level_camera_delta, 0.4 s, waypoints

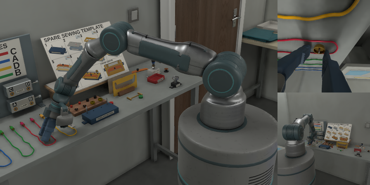R -450 811 1214, -41 85 -34, 46 -12 -88, 39. Camera 832, -2 44 90, 100 4 0

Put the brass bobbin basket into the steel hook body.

R500500500500500501486
